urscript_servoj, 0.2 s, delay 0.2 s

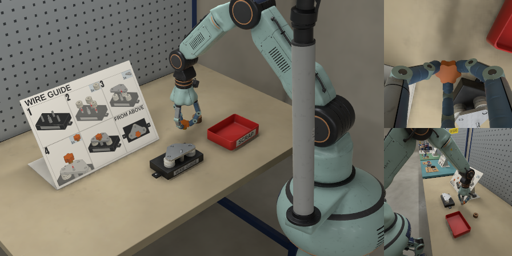R joints 0 33 98 0 42 -163, 512 2 68, 1 0 -100, -96 28 -1, 25, tips 0 -20 146, 18 11 145, -18 10 146. Torso joints 289. Base. Camera -558 1183 1046, 56 -64 -53, -76 -66 -1
servoj([-0.0032, 0.5746, 1.7025, 0.0017, 0.7355, -2.8515])
rq_move(210)
set_thumb([0.000, -0.020, 0.146])
set_index([0.018, 0.011, 0.145])
set_middle([-0.018, 0.010, 0.146])
set_torso([0.289])
set_base([0.000, 0.000, 0.0000])

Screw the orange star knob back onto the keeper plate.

servoj([-0.1362, 0.4141, 1.8663, -0.0136, 0.7339, -2.9284])
rq_move(236)
set_thumb([0.000, -0.010, 0.142])
set_index([0.005, 0.003, 0.140])
set_middle([-0.005, 0.003, 0.139])
